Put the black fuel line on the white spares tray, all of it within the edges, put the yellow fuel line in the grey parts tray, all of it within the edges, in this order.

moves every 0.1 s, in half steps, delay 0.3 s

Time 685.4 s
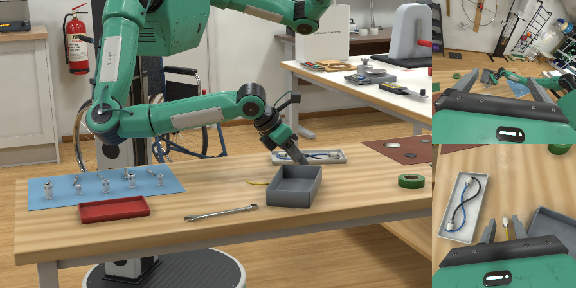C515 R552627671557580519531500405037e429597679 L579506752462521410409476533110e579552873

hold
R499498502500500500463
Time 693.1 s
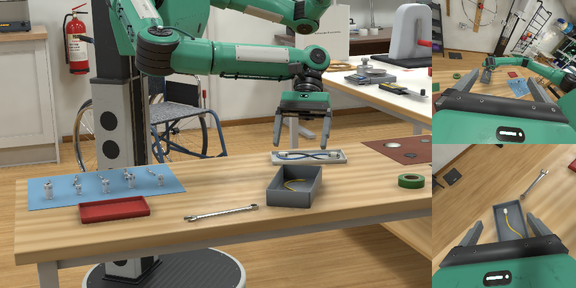C515 R545600629477575438406500535109e466547648 L579506752462521410409476533110e579552873

hold
hold
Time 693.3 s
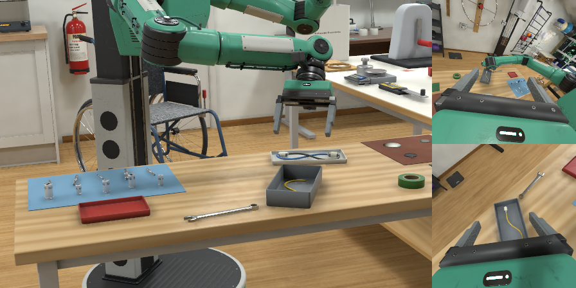C515 R547595634477573436406501535110e469542648 L579506753462521410409476533110e579552873

hold
hold
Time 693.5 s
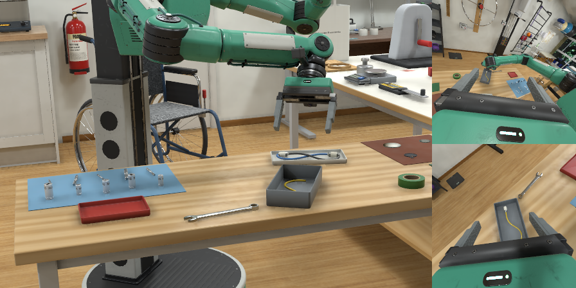C515 R547595634476573436406501535110e470542648 L579506753462521410409476533110e579552873

hold
hold
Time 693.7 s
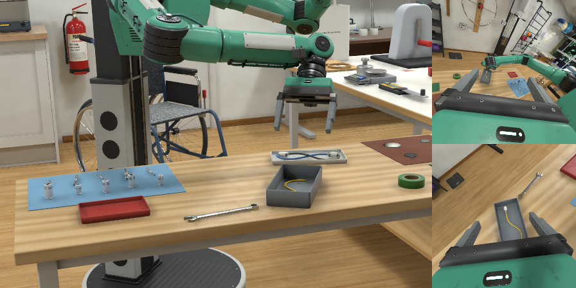C515 R547595634476573436407501535110e470542648 L579506752462521410409476533110e579552873

hold
hold
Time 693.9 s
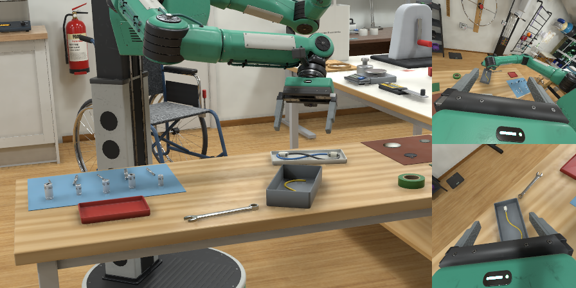C515 R547595634476573436407501535110e470542648 L579506752462521410409476533110e579552873

hold
hold
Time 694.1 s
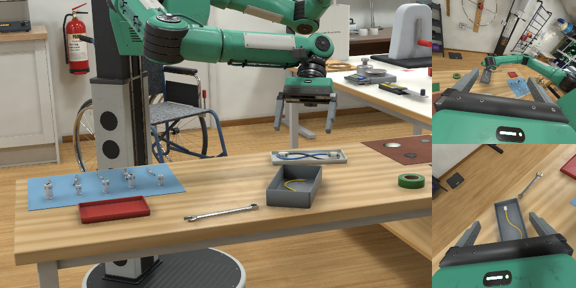C515 R547595634476573436406501535110e470542648 L579506752462521410409476533110e579552873

hold
hold
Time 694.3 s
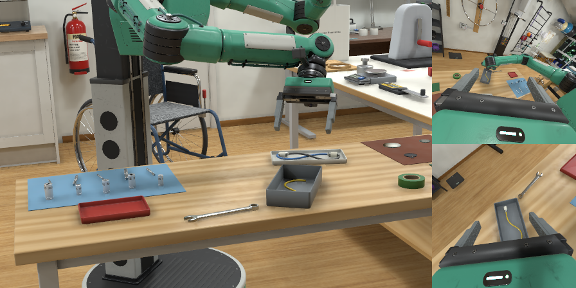C515 R547595634476573436406501535110e470542648 L579506752462521410409476533110e579552873

done
